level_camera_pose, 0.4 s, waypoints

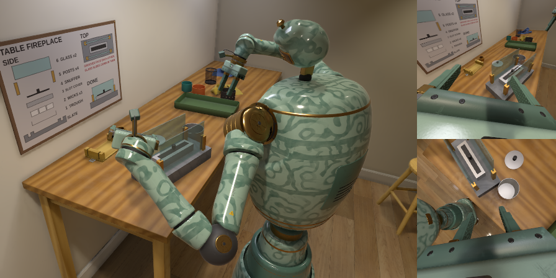R 101 470 1247, -35 91 -23, -54 1 84, 55. L -201 460 806, -23 26 94, 95 29 15, 110. Base. Camera 761, 3 50 87, 100 -6 0
R525618562465591477446501584055 L450615451477526594595529515110 B500500500

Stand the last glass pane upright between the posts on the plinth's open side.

done
